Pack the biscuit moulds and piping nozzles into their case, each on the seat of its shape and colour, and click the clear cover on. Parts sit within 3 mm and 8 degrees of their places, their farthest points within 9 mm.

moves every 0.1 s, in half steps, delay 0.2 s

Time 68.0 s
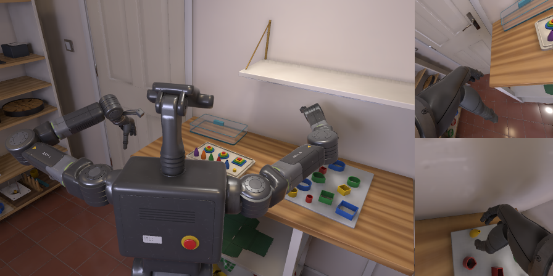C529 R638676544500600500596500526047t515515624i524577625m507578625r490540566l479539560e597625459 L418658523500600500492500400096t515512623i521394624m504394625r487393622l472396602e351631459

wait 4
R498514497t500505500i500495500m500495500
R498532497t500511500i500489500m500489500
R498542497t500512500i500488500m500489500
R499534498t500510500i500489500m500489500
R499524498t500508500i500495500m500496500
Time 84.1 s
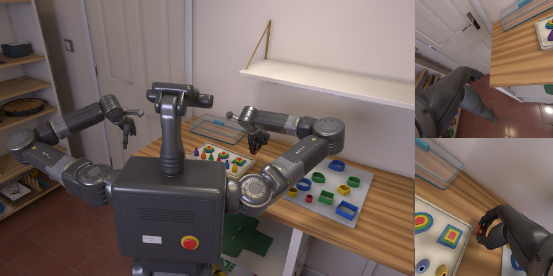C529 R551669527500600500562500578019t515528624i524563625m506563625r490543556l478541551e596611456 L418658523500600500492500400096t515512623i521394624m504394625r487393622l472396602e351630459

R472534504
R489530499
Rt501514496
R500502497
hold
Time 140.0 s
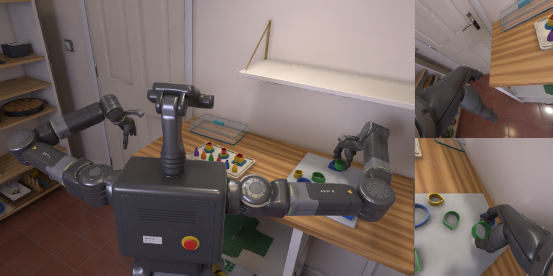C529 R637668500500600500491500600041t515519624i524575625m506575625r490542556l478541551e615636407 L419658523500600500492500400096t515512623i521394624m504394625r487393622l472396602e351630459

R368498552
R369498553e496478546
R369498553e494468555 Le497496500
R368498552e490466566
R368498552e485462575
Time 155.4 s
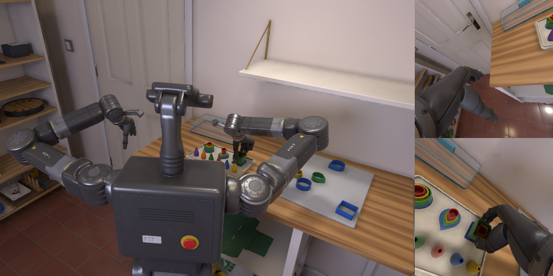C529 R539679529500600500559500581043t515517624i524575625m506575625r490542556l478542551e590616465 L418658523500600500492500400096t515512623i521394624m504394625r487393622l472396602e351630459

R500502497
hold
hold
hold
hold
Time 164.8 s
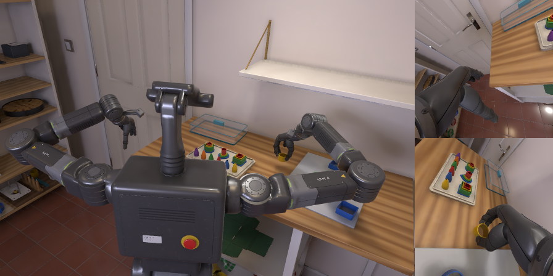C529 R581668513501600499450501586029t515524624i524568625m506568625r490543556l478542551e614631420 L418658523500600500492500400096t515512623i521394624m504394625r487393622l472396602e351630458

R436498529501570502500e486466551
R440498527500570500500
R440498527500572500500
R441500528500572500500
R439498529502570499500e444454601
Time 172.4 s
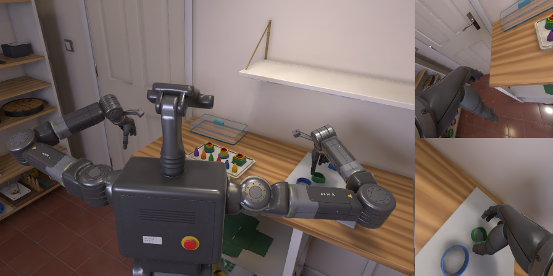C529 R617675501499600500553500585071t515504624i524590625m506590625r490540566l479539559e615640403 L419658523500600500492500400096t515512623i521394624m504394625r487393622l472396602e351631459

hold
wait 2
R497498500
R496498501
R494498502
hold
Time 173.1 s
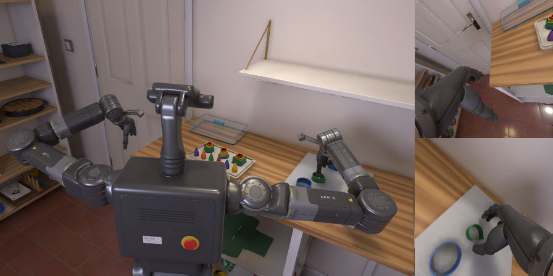C529 R620676499501600500551500586071t515504624i524590625m506590625r490540566l479539559e614642401 L419658523500600500492500400096t515512623i521394624m504394625r487393622l472396602e351631459

hold
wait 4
R497514500t500505500i500494500m500494500
R499530498t500511500i500489500m500489500
R499538498498500501500t500511500i500488500m500488500
R500532500t500511500i500489500m500489500
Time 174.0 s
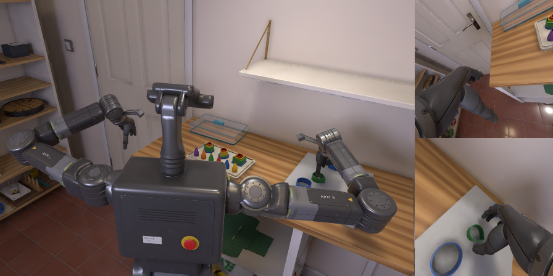C529 R619677500501600500551499586069t515504624i524589625m506589625r490540566l479539559e614642401 L419658523500600500492500400096t515512623i521394624m504394625r487393622l472396602e351631459

R498522501t500503500i500495500m500495500
R500514500t500502500i500497500m500496500
Rm500499500
Rt501508499i499496499m500497499r500500498l500500499
Rt501513498i499494499m500495498r500500497l500500497
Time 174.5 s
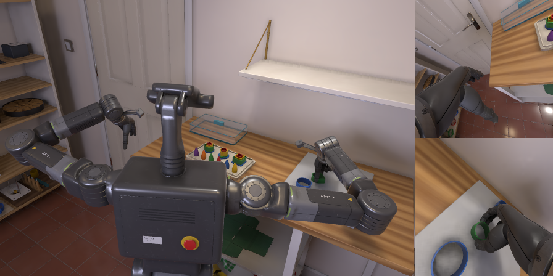C529 R620684500500600500551500586045t515516625i524575625m506575625r490540566l479539559e614642400 L419658523500600500492500400096t515512623i521394624m504394625r487393622l472396602e351631459

Rt501514498i499493499m500494498
Rt501515498i499492499m500492499r500500497
R497498500i499491499r500500497l501501498
Rl501501498
Rt500513498i500493499m500494498r500500497l501501498
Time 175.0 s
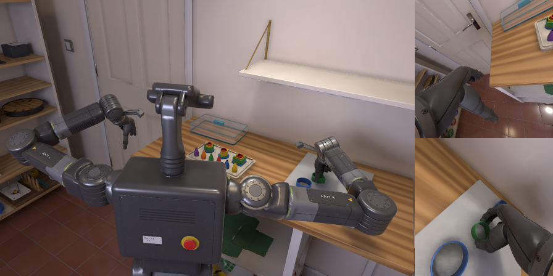C529 R620685500500600500551500586041t515518624i524574625m506574625r490540563l479539556e614642400 L419658523500600500492500400096t515512623i521394624m504394625r487393622l472396602e351631459

Rt500510498i500494499m500495498l500500498
Rt500507499i500496499m500497499r500501497l500500498
Rt500506499i499497499
R500488500t501507499l500501499
R500468500t501511498i499495499m500496499r499501499
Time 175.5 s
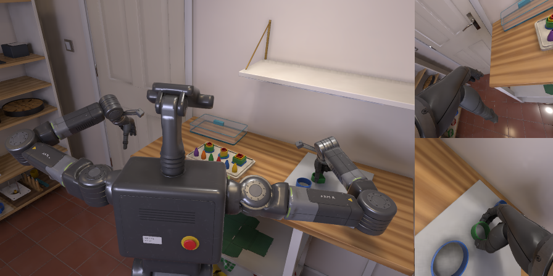C529 R620685500500600500551500586041t514517624i524573625m506573625r490540559l479540553e614642400 L419658523500600500492500400096t515512623i521394624m504394625r487393622l472396602e351631459

R497444502502502499500t501514498i499494499m500494499l500501499
R492428503500508500500t501515498i499493499r500501499
R481430508500514500500m500493498r500501499
R464448515500516500500l500500499
R438470525500522500500t501513498r500501499
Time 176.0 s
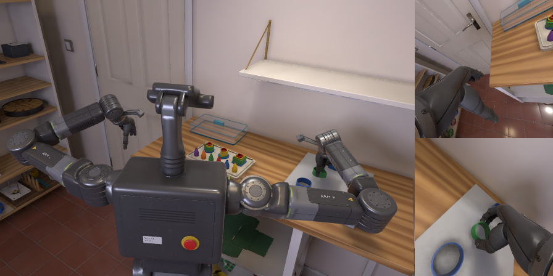C529 R619675500500600500553500585041t515517624i524573625m506574626r490542557l478542552e615641402 L419658523500600500492500400096t515512623i521394624m504394625r487393622l472396602e351631459

R413486537500530500500t501511498i499494499m500494498e497446571
R390496547500540500500m500495499e489424597
R376498553500548500500t501510499e472406628
R370498555500556500500t501512499
R366498556500560500500t501513498
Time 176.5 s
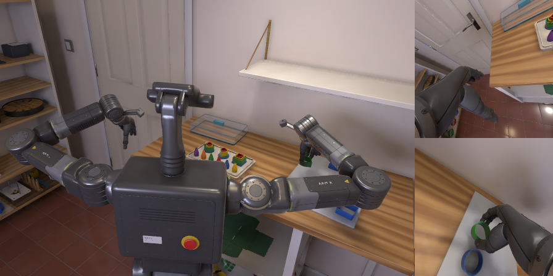C529 R602668507500600500571500570041t515517624i524573625m506573625r490543556l478542551e614629417 L419658523500600500492500400096t515512623i521394624m504394625r487393622l472396602e351630459

R368500555500560500500e409434659
R368498555501560502500t500511498e391448650
R366498556501560502500t500510499e378468640
R366498556500560500500t500509499e360470623
R368500555498556501500i500495500e344466603
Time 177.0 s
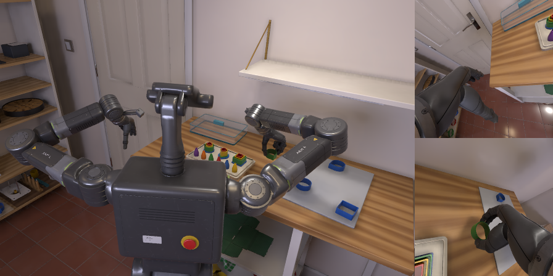C529 R569668521500600500596500526041t515517624i524573625m506574626r490543556l478542551e595610455 L418658523500600500492500400096t515512623i521394624m504394625r487393622l472396602e351630459

R369494553501552502500t501510499m500496499e343478584
R376496548503546500500e354506570
R389500543503538500500t501508499i499496499e372528556
R416506535501528502500t501506499i499497499m500497499e397534540
R444516523501518502500t501505499m500498499r500500502l501499502
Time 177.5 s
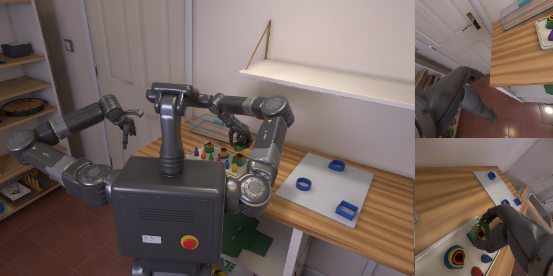C529 R535668535500600500598500478041t514517624i524573626m506574626r490543556l478542551e558605481 L418658523500600500492500400096t515512623i521394624m504394625r487393622l472396602e351631459

R473518511500510500500r500499503
R492508503t501510499i500496499m500496499r500499502
Rt501515498i499493499m500494498
R503496498501500502500t501516498m500493498r499501498l500501499
Ri499492499
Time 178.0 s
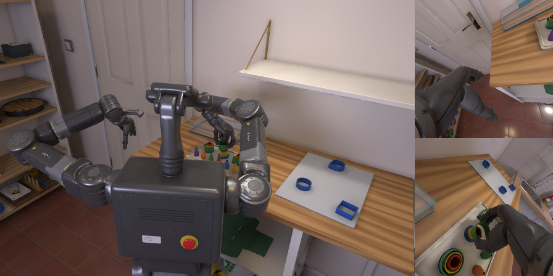C529 R521672541500600499593499463042t515516624i524573625m506574625r490542558l479541553e541612487 L418658523500600500492500400096t515512623i521394624m504394625r487393622l472396602e351631459

Rt501514498
Rt500513498i499493499r500501499l500500499
Rt500511499i499494499m500494499
Rt500509499i499495499m500495499
R503498498t501508499m500496499
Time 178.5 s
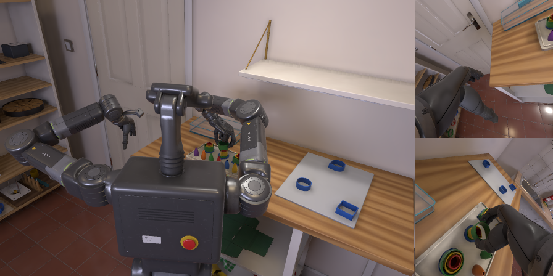C529 R522671541500600500593500463041t515517624i524573626m506574625r490543557l478542552e542612487 L418658523500600500492500400096t515512623i521394624m504394625r487393622l472396602e351631459

R506498495t501507499i500496499m500497499
Rr500499501l501500501
Rt500508499
Rt501511498i499495499m500496499
Rt501513498i499494499m500494499r500500499
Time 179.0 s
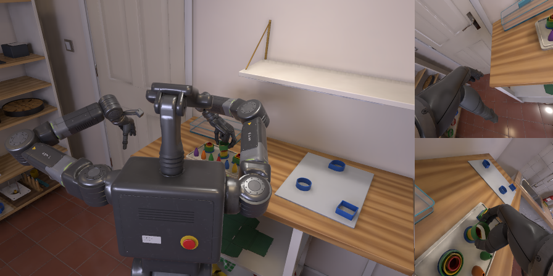C529 R522671541500600500593500463042t515516624i524573625m506573625r490543557l478541551e542611487 L418658523500600500492500400096t515512623i521394624m504394625r487393622l472396602e351631459

Rt501513498l500500499
Rt501513498i499493499r500501499
Rt501512498i499494499
hold
Rt501511498r500500499
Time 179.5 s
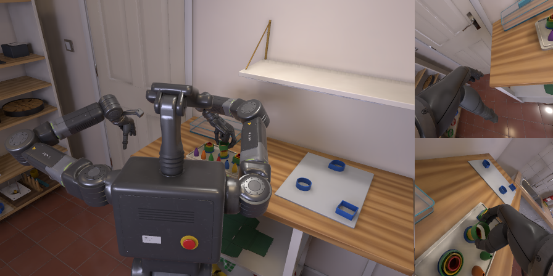C529 R522671541500600500593500463041t515517624i524573625m506573625r490543556l478541551e542611487 L418658523500600500492500400096t515512623i521394624m504394625r487393622l472396602e351631459

Rt501510499m500495499
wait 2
R502516499500504500500
R503534498500506500500i499495500
R503544498
R503540498t501509499m500496499
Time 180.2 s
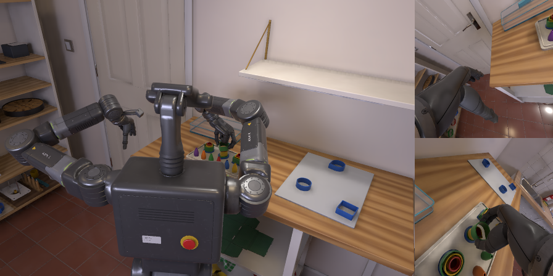C529 R522673541500600500592500462041t515517624i524573625m506573626r490543556l478541551e542612487 L418658523500600500492500400096t515512623i521394624m504394625r487393622l472396602e351631459

R502528499t501508499i499496499
R500518497t500506499i499497499m500497499r500500501l500500501
R500508497t500504500m500498499r500499502l501500502
Rr500499503l501499503
Rt501510499i500495499m500496499
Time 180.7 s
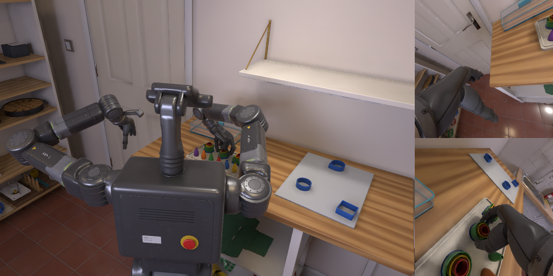C529 R522682541500600500592500461042t515516624i524573626m506573626r490543556l478541551e542617488 L418658523500600500492500400096t515512623i521394624m504394625r487393622l472396602e351631459

Rt501515498i500494499m500494499r499500500l501500500
Ri499493499r500501498l500501498
Rt501513498i499494499
Rt500511498m500495498r500501498
Rt500509499i499495499m500496499
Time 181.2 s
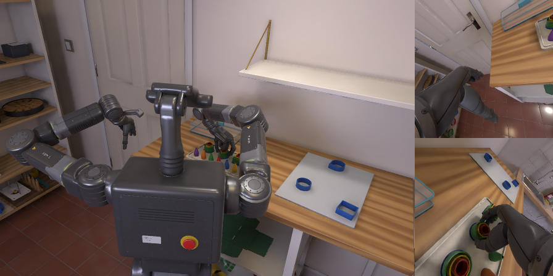C529 R522682541500600500592500461041t515517624i524573625m506573625r490542558l479541552e542617488 L418658523500600500492500400096t515512623i521394624m504394625r487393622l472396602e351631459

Rt500508499i499496499
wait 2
R503498498t500504500i500498500m500498500
R503496498t499500500i500499500m500499500
Rt500499500i500501500m500501500
Rt500499500i500502500m500502500
Rt500498500i500503500m500503500
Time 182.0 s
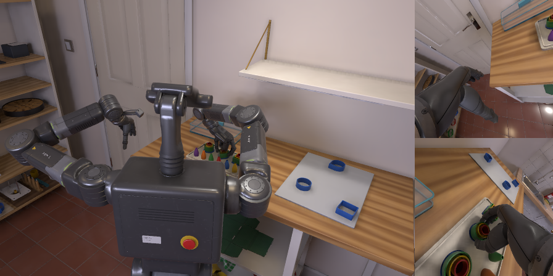C529 R522682541500600500592500461043t514515625i524574625m506574626r490543556l478541551e542617488 L418658523500600500492500400096t515512623i521394624m504394625r487393622l472396602e351631459

R502496499t500497500i500503500m500503500
R502484499t501493500i500509500m500509500r500498503l500499502
R502470496t501488500i500514500m500514500r500498504l501497503
R505452494500498500500t501485500i500517500m500517500r500497504l501498505e500468490
R513442490500496500500i500513500m500513500r500499505l500500504
R530448480500494500500r500500504l500500503
